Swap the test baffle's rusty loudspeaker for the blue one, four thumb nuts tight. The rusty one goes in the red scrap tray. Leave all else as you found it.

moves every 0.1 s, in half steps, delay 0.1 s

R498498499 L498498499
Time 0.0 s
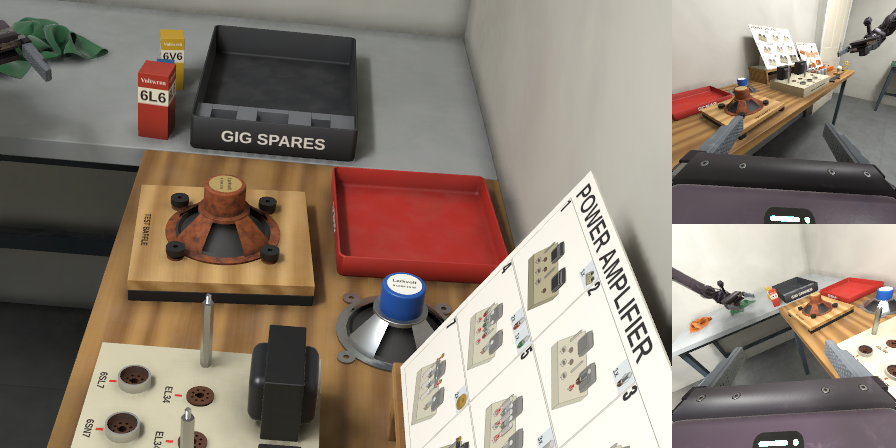C532 R415655460524527593594519470110e372570359 L402671590563515424422509438110e323590602

B503500504
B510501514
B520502529
B530503543
R507502504 B538504554
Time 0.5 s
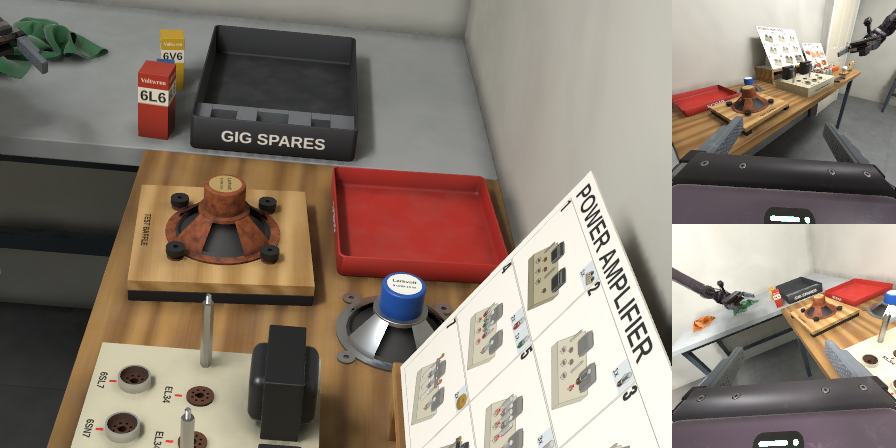C532 R423654469516527595596519478110e389570366 L399670598569515429427509432110e320590604

B544506562
B549507568
B551507571
B550507572
B547507568
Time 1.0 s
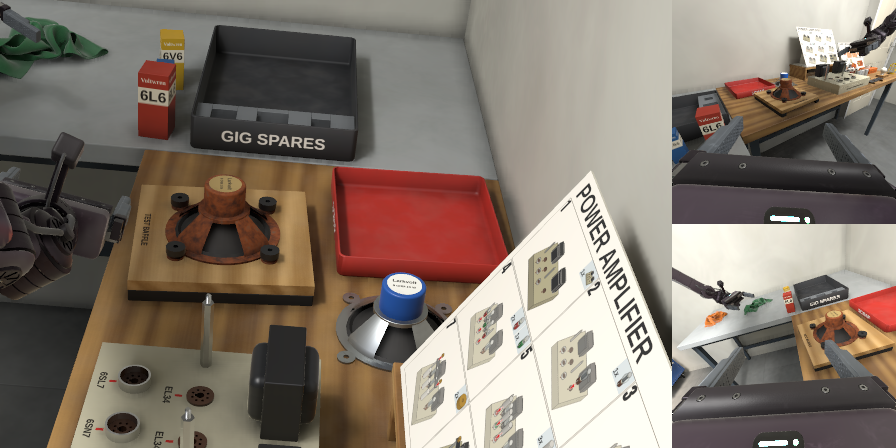C532 R447655508491527596598520503110e439570399 L391671626584515449447508415110e312590611

B543506562
B537505554
B530503543
B521502530
B511501516
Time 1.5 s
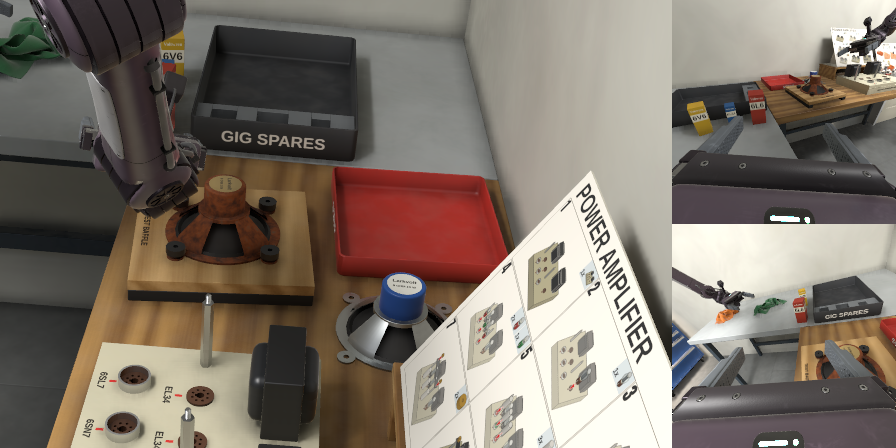C532 R456655538473528592596519522110e470570429 L378671644593515466464508407110e304590614

hold
hold
hold
hold
hold
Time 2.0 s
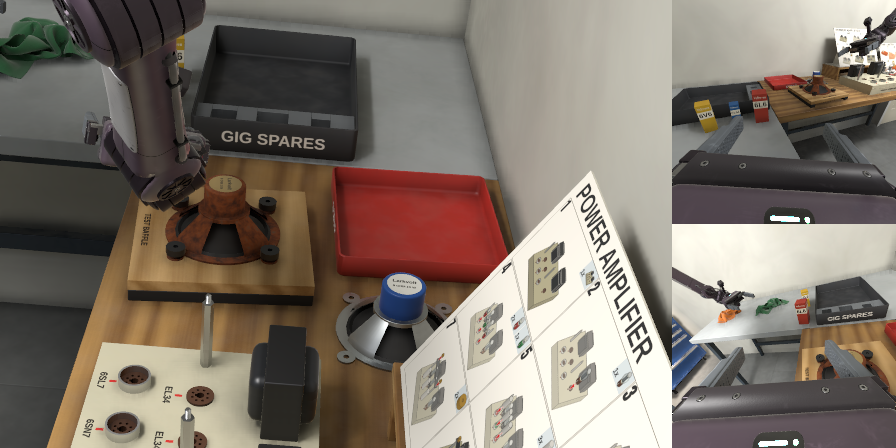C532 R456655538473527592595519523110e471570431 L377671644593515466465509407110e304590614

hold
hold
hold
hold
R499498497 L499496497
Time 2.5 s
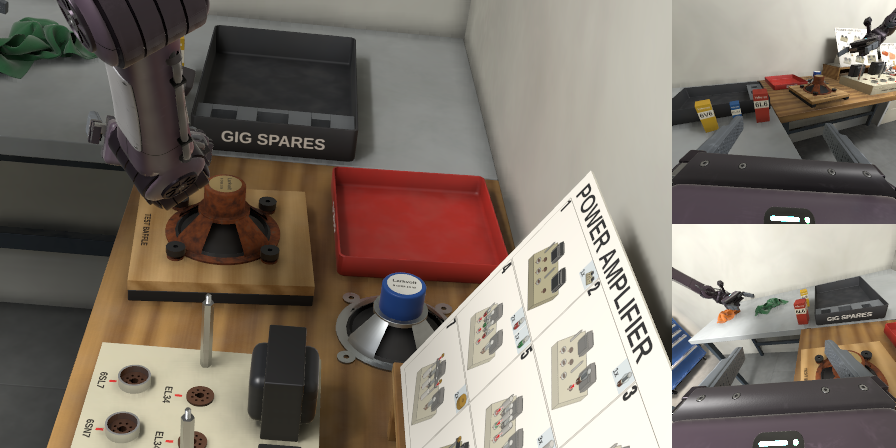C532 R456655539473527592595519523110e471570431 L378671644593515466465509407110e304590614

Re506500502 Le494502501
R501498498e514498504 Le486504503
Re520496506 Le481506504
Re522496510 Le479506503
R498498499e523496512 Le480506502
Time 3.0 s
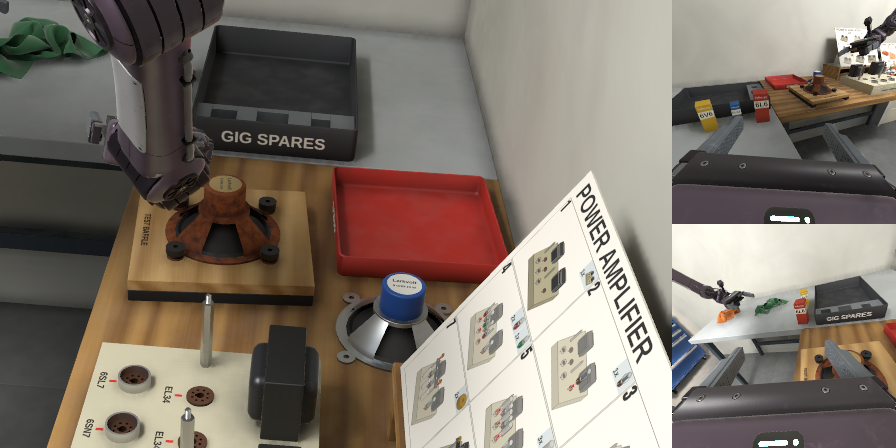C532 R456655539473528592595519523110e475569432 L378671645593515466465509407110e300591614

Re520496513 Le486506500
Re515498510 L499500497e490506501
R499500497
hold
hold
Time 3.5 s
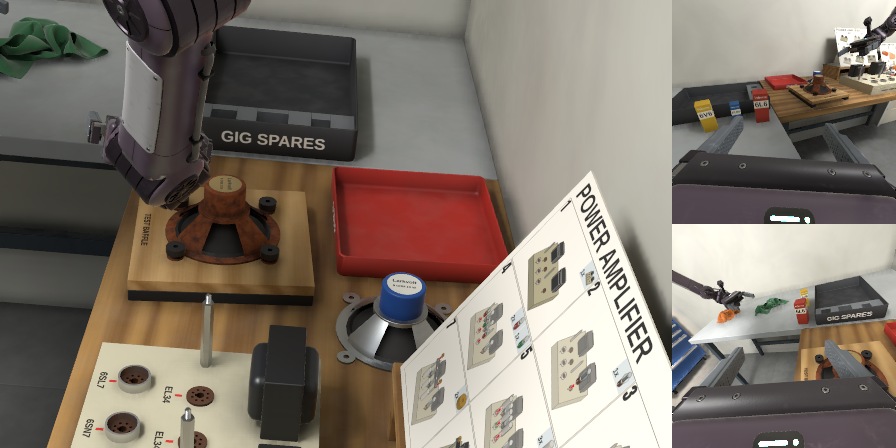C532 R456655539473528592595519523110e478569434 L378671645593515466465509407110e297592614

hold
hold
R503502502494504510460
R507504507484510525460
R515506514472516544460
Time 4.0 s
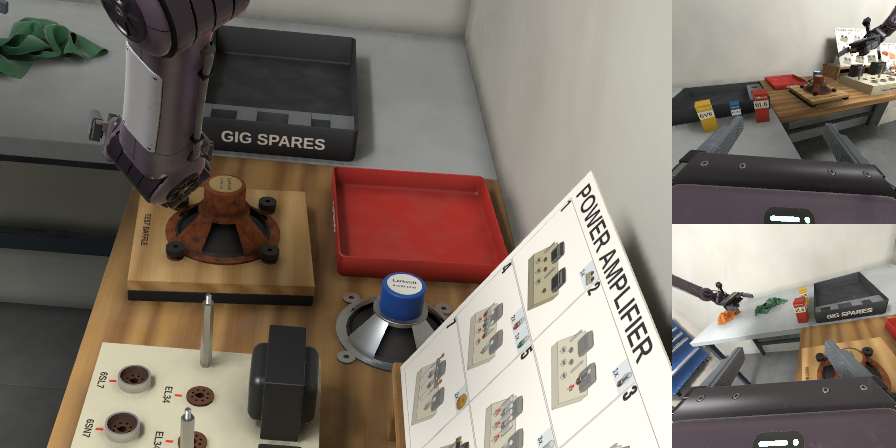C532 R457655540473530591594529518110e478568435 L378671644593515466465509407110e297592614

R520510517462524559500
R524512522458532566460
R524514522454538568460
R525514521454542568461
R525512521454544568500
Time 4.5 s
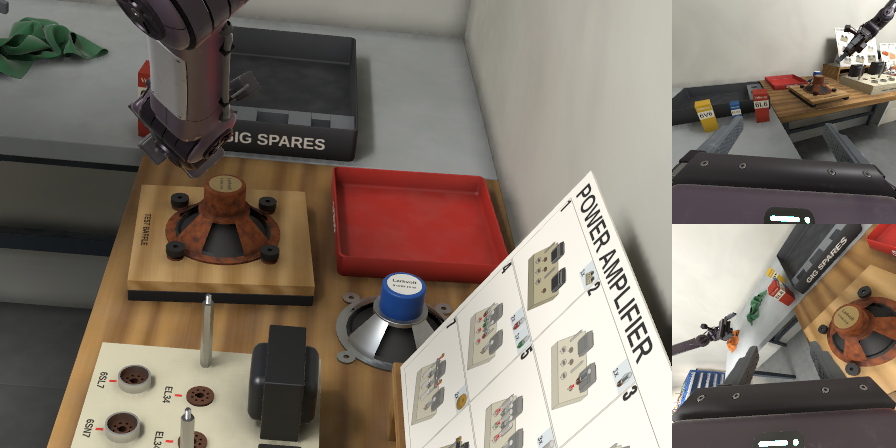C532 R464659547476550583558576471068e479569436 L378671645593515466465508407110e297592614

R525510521455548566500
R527512522456554562500
R525512521457556560500
R525512521458558559500
R525512521458562554500
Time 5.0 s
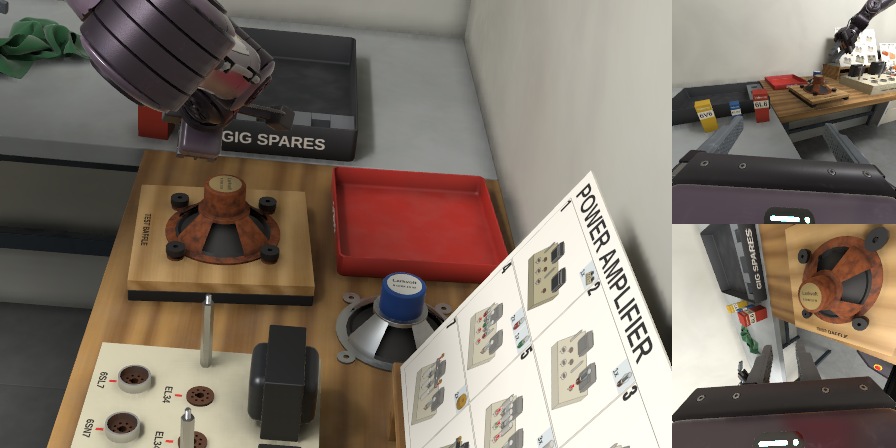C532 R471662553480569570484568428031e475585436 L378671644593515466465509407110e297592614

R525512521458566551500
R524512518459568550500
R524512518461570546500
R525510521461574542500
R525510521463576540500
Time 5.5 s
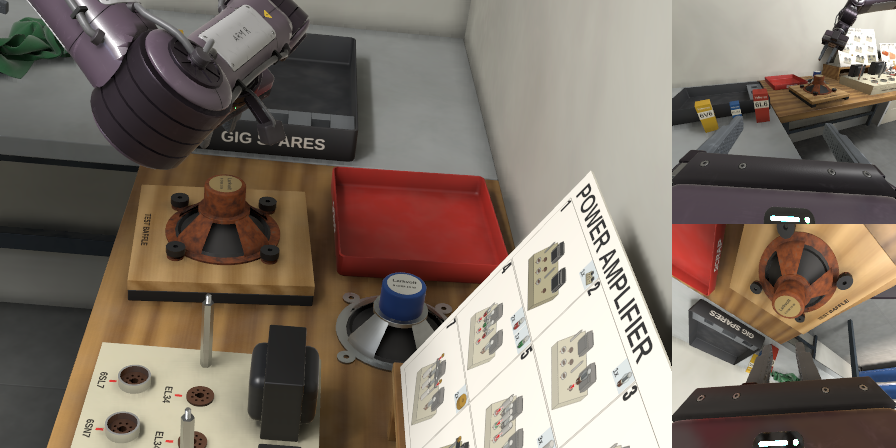C532 R478666560485584552418519446031e475603451 L378671645593515466465508407110e297592614

R526510519465578537500
R524510518465580532500e528516579
R523510519466582528500e549484576
R526510519466584523500e553466577
R529510518468586520500e548460578
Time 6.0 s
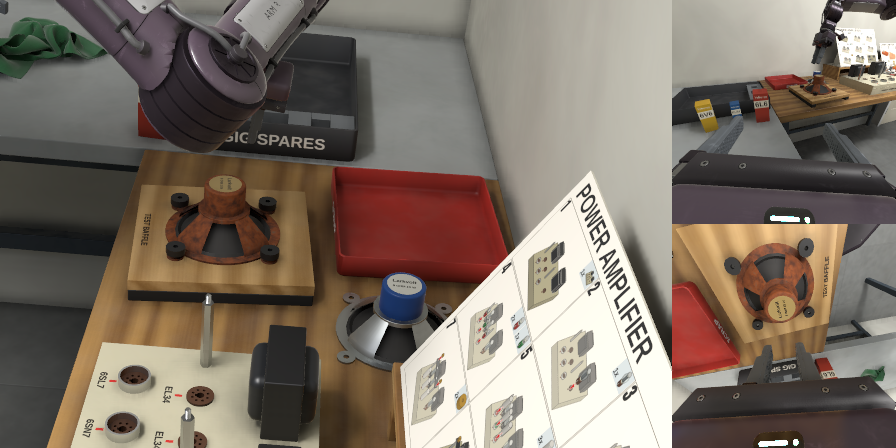C532 R485669566491595531403485519031e484604471 L378671645593515466465508407110e297592614

R529510518470586517500e543456582
R526518519471588512500e534458584
R526526519473588509500e525460587
R526532519475586503500e512470589
R524534515477580499500e496490581
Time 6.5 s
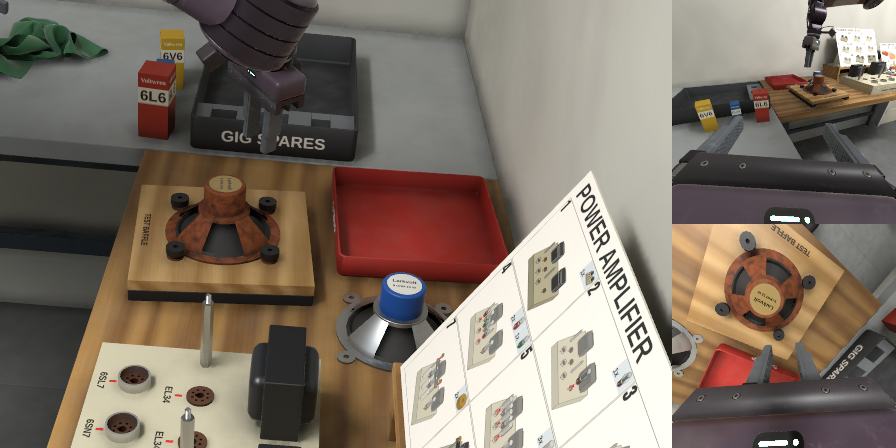C532 R493675572498600509451491587031e492593493 L378671645593515466465508407110e297592614

R517526511484560499500
R510518504491538499500
R504508500497520498500
R500502496498506499500
R499498497
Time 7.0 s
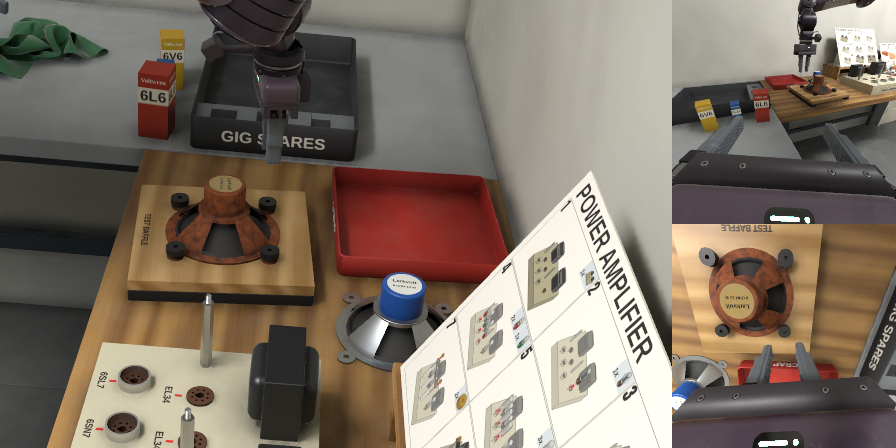C532 R495680574500600500482500598031e489594502 L378671645593515466465509407110e297592614

hold
R499502497
R499516497
R501534498
R501552498
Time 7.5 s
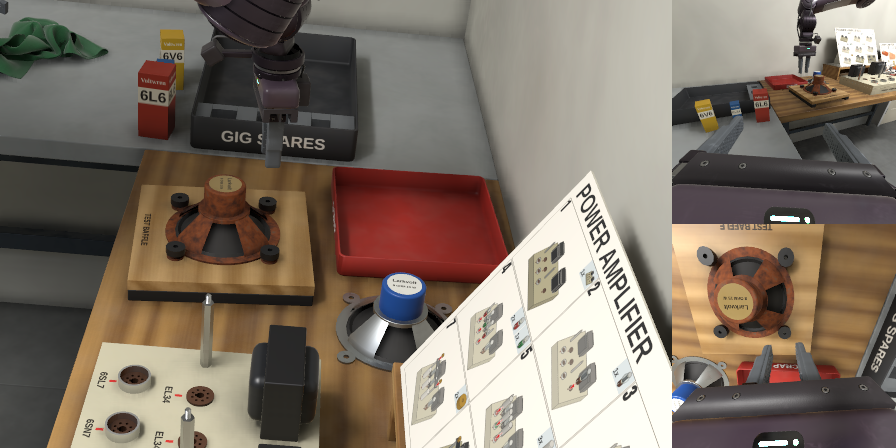C532 R496684574500600500482500598031e488596503 L378671645593515466465508407110e297592614

R499564497
R499558497
R499546497
R501530498
R499518497
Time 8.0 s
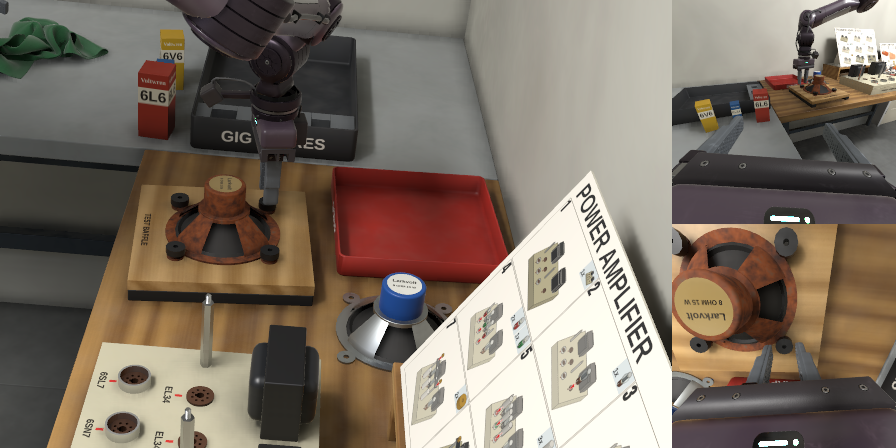C532 R496698574500600500482500598031e485601506 L378671645593515466465508407110e297592614

R499508497
R499502497
hold
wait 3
R500498493
hold
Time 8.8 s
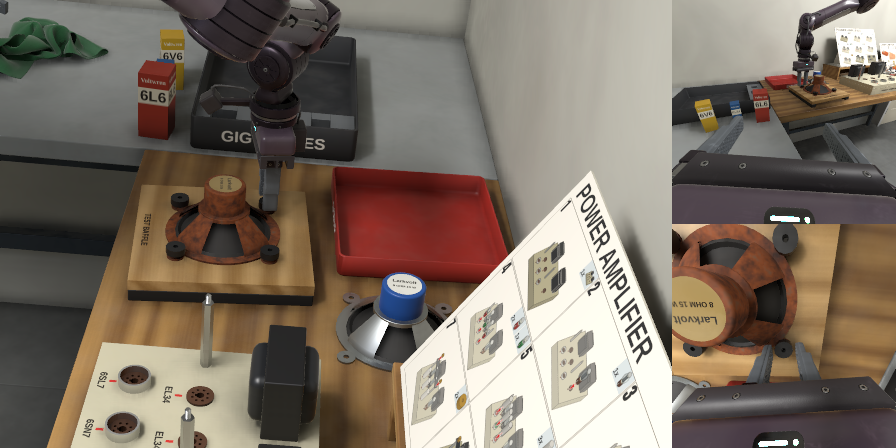C532 R495699574500600500482500598031e484601506 L378671645593515466465508407110e297592614

hold
hold
R500498500502500501486
hold
R499500497
R499500497500492500500
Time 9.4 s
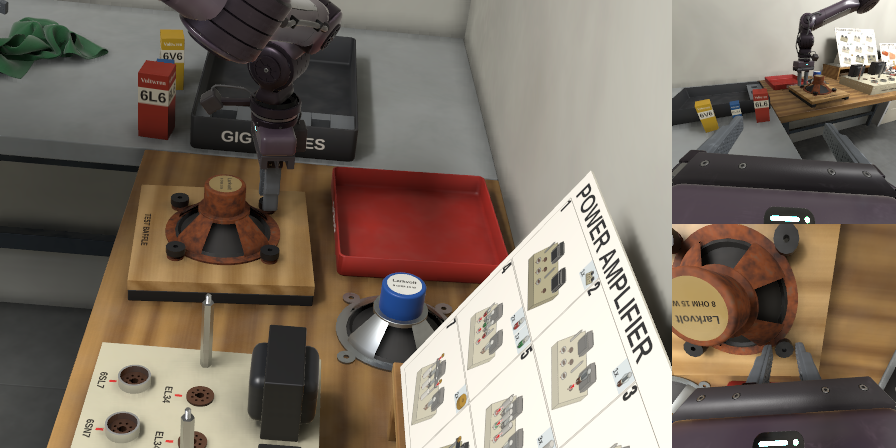C532 R496699574500600501482499598025e484601506 L378671645593515466465508407110e297592614

R499500497500452500500
R499498497500410500500
R499498497500390500491e510474518
R499498497500386500500
R499498497501384498500
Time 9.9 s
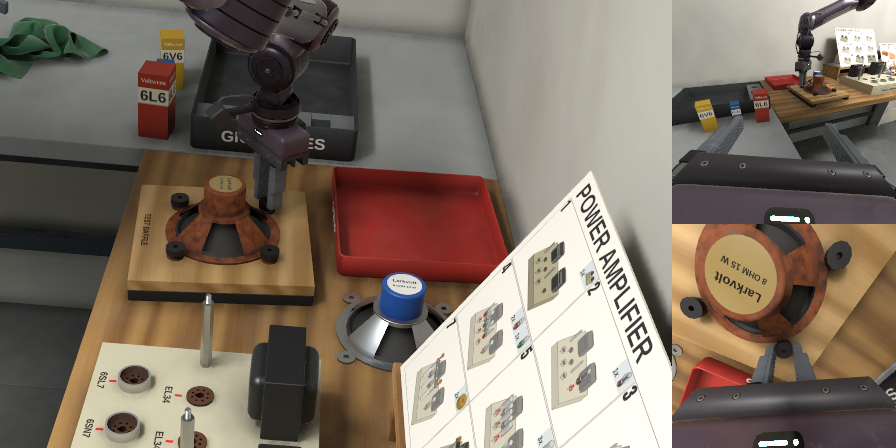C532 R495699574499600500424499565023e487596508 L378671645593515466465509407110e297592614

R499498497501384498500
R499498497500386500500e508472521
R499498497500386500500
R499498497500386500500
R499498497501386498500
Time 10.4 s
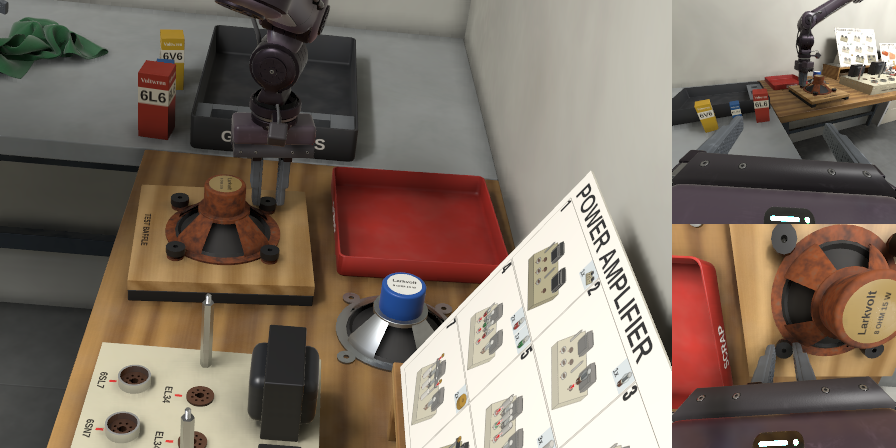C532 R495699574500600500407500462023e489589512 L378671645593515466465508407110e297592614

R499498497501384498500
R499498497500384500500e500472526
R499498497500386500500
R499498497501386498500
R499498497501386498500
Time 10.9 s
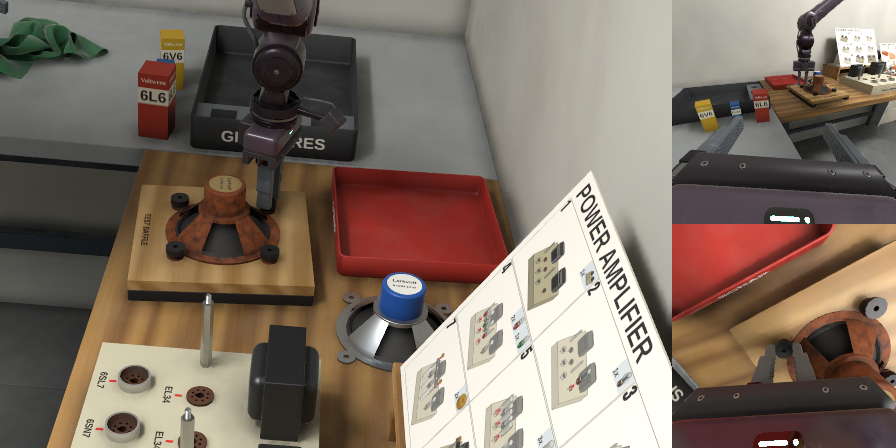C532 R496699574500600500491500400023e490582516 L378671645593515466465508407110e297592614

R499498497500386500500e494468527
R499498497500386500500e494476525
R499498497500386500500e495494511
R499498497500386500500e497504501
R499498497500386500500e497506501
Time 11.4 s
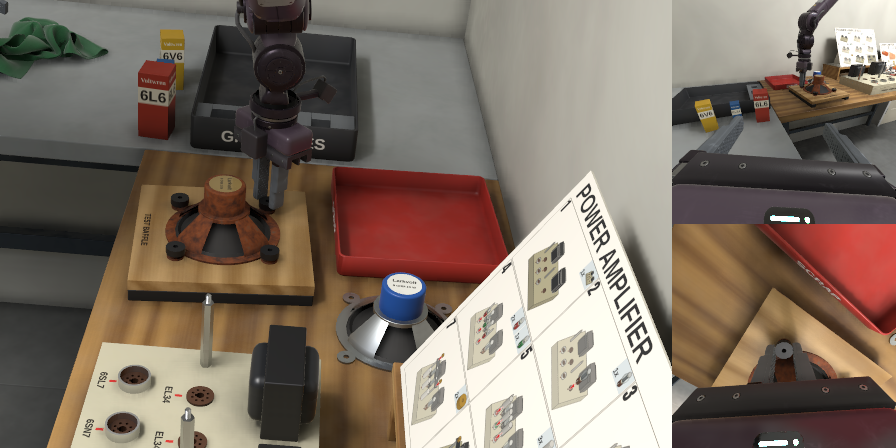C532 R496699574500600500584500446023e490578520 L378671645593515466465508407110e297592614

R499498497500384500500e496500502
R499498497500384500500e496500507
R500498496500386500500e497498505
R500498496500394500500e497498505
R500498496500434500500
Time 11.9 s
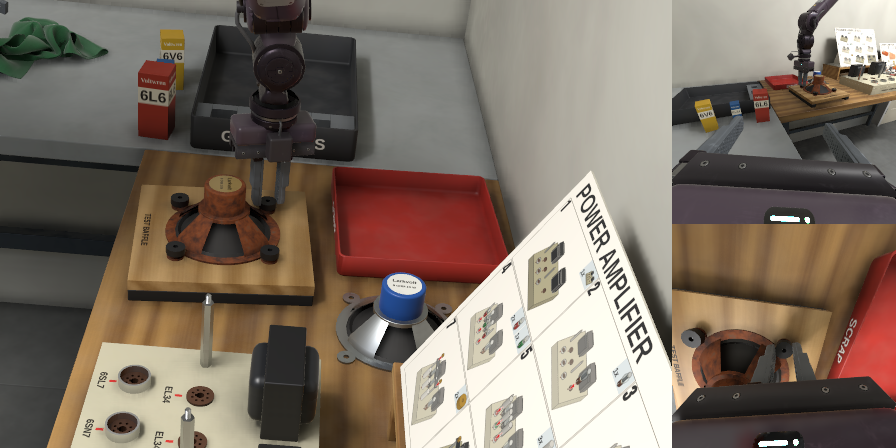C532 R495699574500600500587500549023e490577520 L378671645593515466465508407110e297592614

R500498496500476500500
hold
hold
R500498496500500500510
R500498496500500500507
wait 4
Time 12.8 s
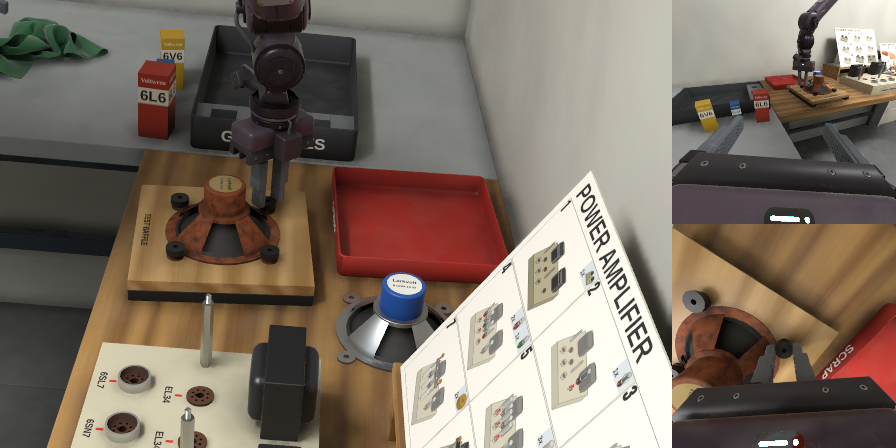C532 R495699574500600500576500565023e489577520 L378671645593515466465508407110e297592614

hold
hold
R498498499502508501500
R498496499502548501500
R498496499500592500500
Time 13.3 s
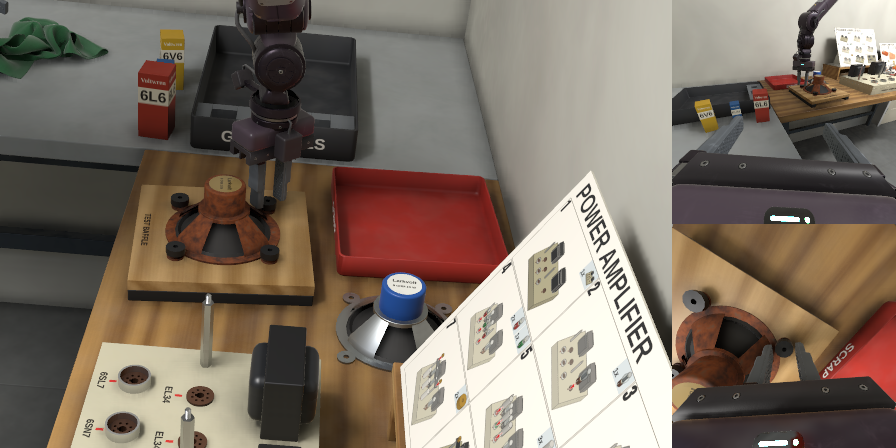C532 R495699574500600500580500559030e490578519 L378671645593515466465508407110e297592614

R499496497500612500500
R500498496500614500500
R499498497500614500500
R499500497500614500500
R499500497500614500500
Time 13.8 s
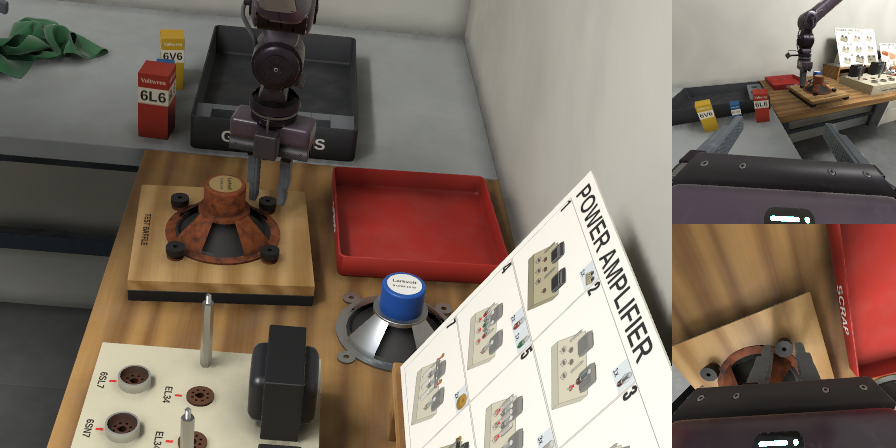C532 R495698574500600500592500460030e490586513 L378671645593515466465509407110e297592614

R499498497500614500500
R499498497500614500500
R500500496500616500500
R499500497500614500500
R499498497500614500500
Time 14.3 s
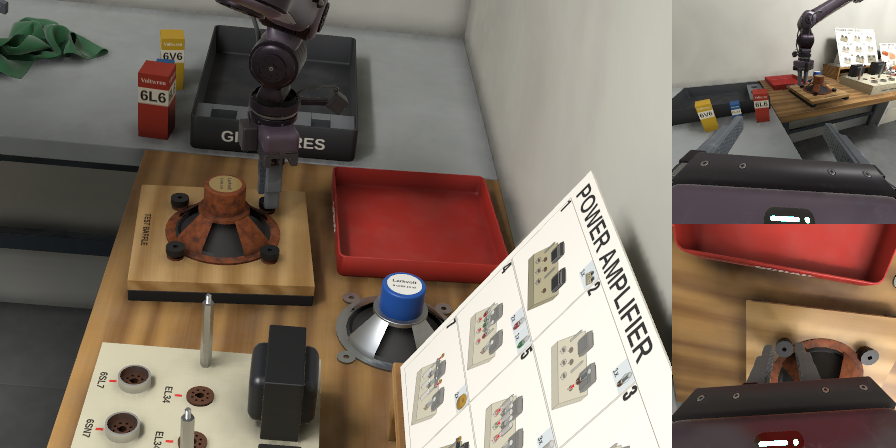C532 R496698574500600500506500400030e488593509 L378671645593515466465508407110e297592614

R499498497502614501500
R499500497502614501500
R499500497500614500500
R499498497500614500500e489518502
R498498499500614500500
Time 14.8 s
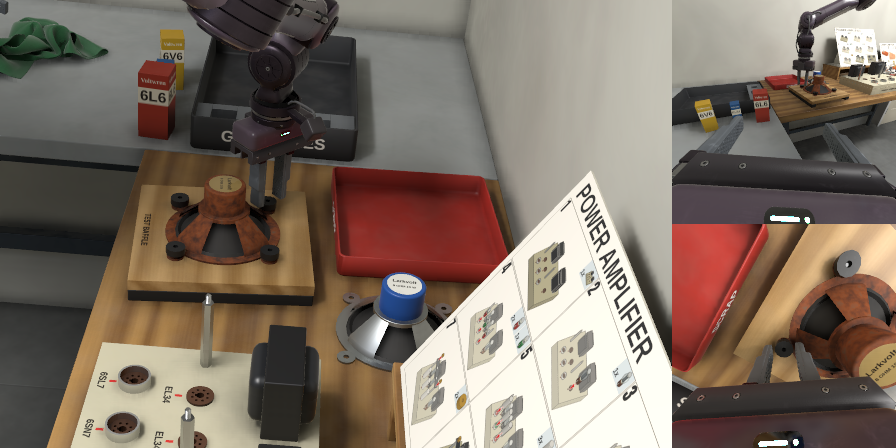C532 R496698574500600500414500448030e485600506 L378671645593515466465509407110e297592614

R498498499500614500500
R499500497500614500500
R500500496500614500500
R499500497502614501500
R499502497502614501500
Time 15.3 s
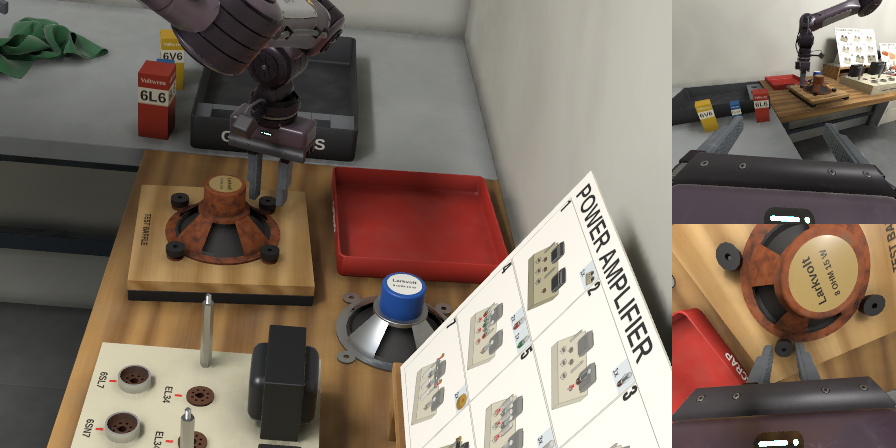C532 R495698574500600500414500552030e481606504 L378671645593515466465508407110e297592614

R499502497500616500500
R499502497500608500500e485514505
R499500497500566500500
R499498497500522500500
hold
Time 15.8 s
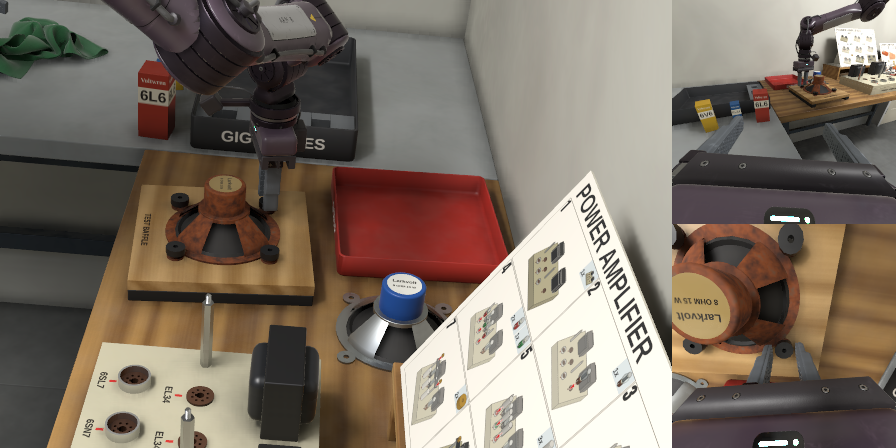C532 R495699574500600500482500598030e478609504 L378671645593515466465508407110e297592614

hold
R501500498502500501486
hold
R499498497
hold
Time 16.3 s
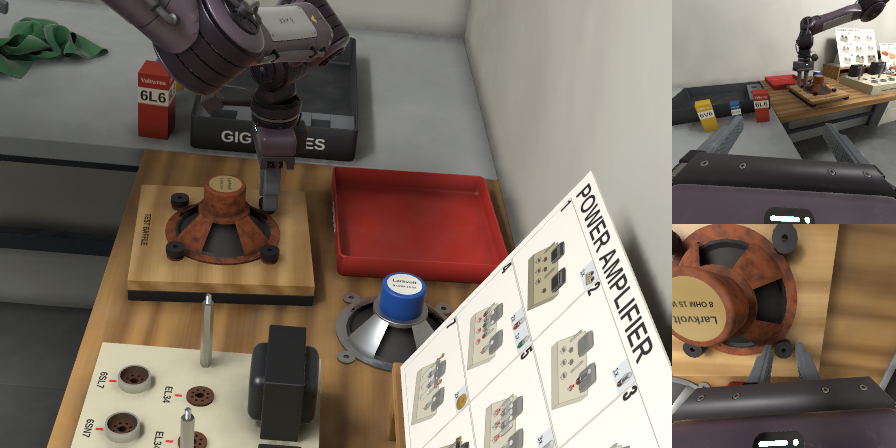C532 R496699574500600500482500598025e478609504 L378671645593515466465508407110e297592614

R499498497
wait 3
R499498497500490500500
R499498497500450500500
R499498497500408500500
R499498497501390498500
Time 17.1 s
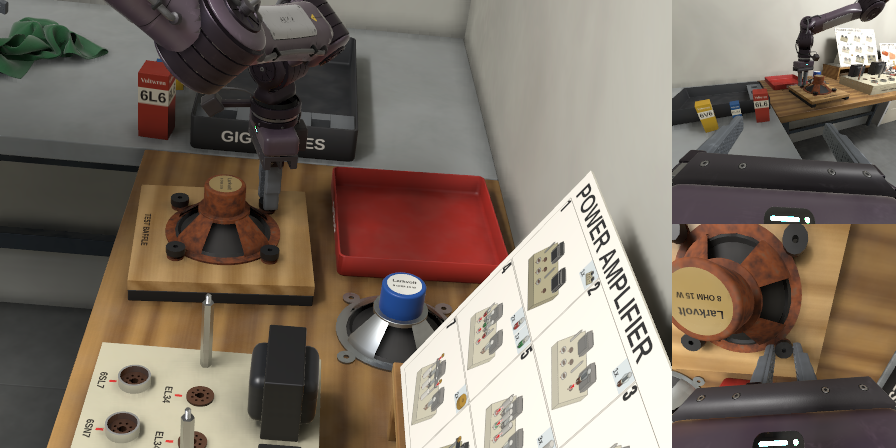C532 R496699574499600500457500590025e480608504 L378671645593515466465509407110e297592614

R499498497501386498500
R499498497500386500500
R499498497500386500500
R499498497500386500500
R499498497500386500500
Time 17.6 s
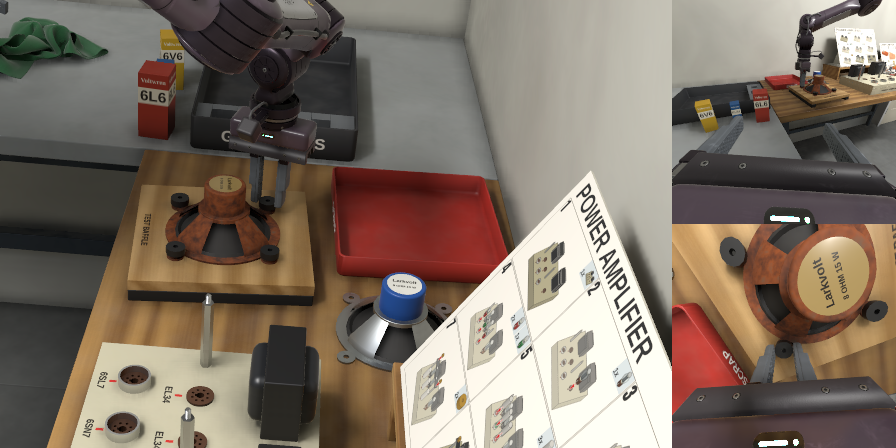C532 R495699574500600500400500505024e484602506 L378671645593515466465508407110e297592614

R499498497500386500500e515472514
R499498497500386500500
R499498497501386498500
R499498497501386498500
R499498497500384500500
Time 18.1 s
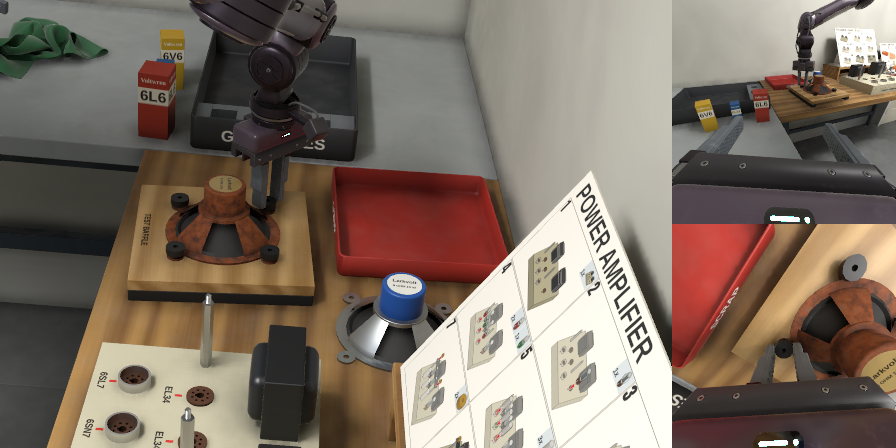C532 R495699574500600500449500414024e487595509 L378671645593515466465508407110e297592614

R499498497500384500500
R499498497502386501500
R499498497502386501500
R499498497501386498500
R499498497501386498500e504470524
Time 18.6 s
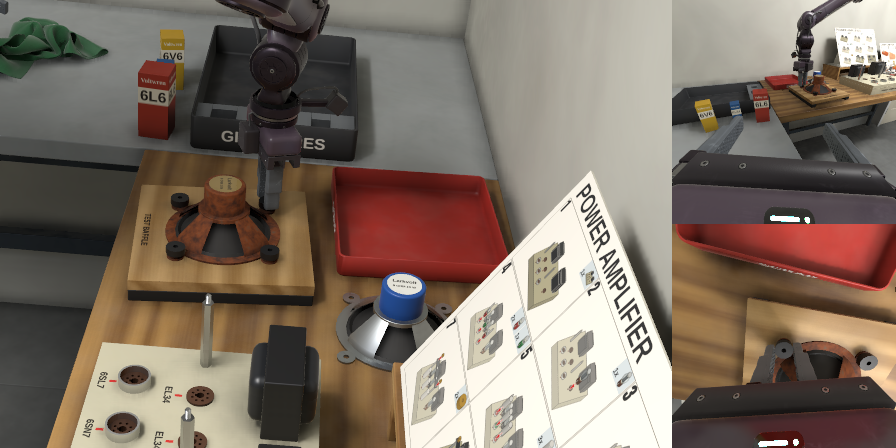C532 R495699574500600500553500415024e489589512 L378671645593515466465508407110e297592614

R499498497500384500500
R499498497500384500500 L499498497
R499498497500386500500
R499498497500386500500
R499498497500386500500
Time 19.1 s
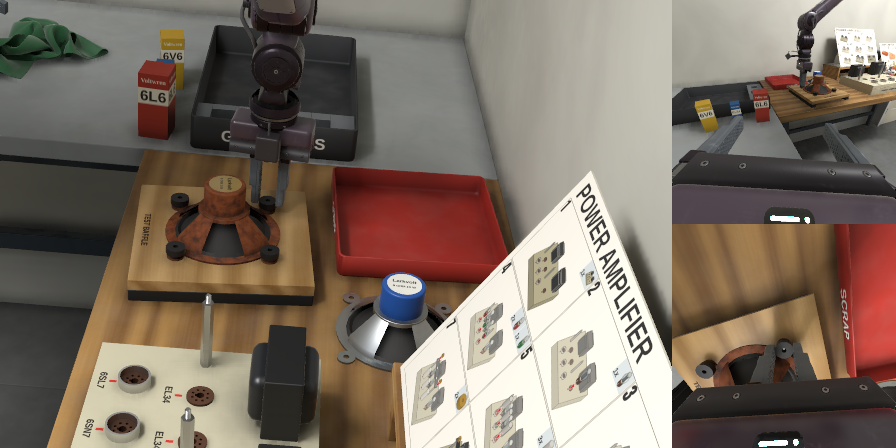C532 R495699574500600500600500508024e490581517 L378671645593515466465508407110e297592614

R499498497500394500500
R499498497500434500500
R499498497500478500500
hold
hold
